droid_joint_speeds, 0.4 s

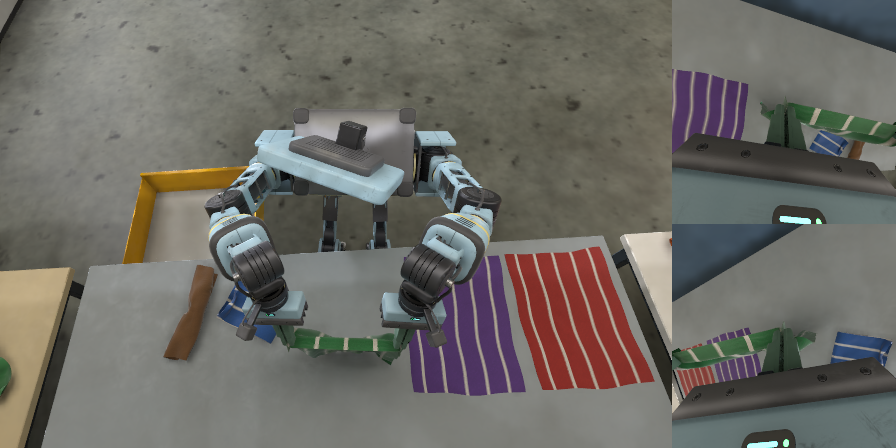R joints 155 13 -75 47 90 -101 42, 651 -122 1213, 43 15 -89, -2 -98 -17, 2. L joints 159 12 -84 47 98 -97 41, 649 109 1212, 43 -14 -89, 0 -99 16, 2. Torso joints 299. Base. Camera 776 23 2000, -45 -7 -89, -4 100 -5

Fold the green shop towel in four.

[-0.03, -0.05, -0.02, -0.13, -0.09, 0.12, -0.11, 1.00, -0.01, -0.05, -0.10, -0.13, 0.00, 0.15, -0.08, 1.00, 0.000, 0.000, 0.000, 0.000]
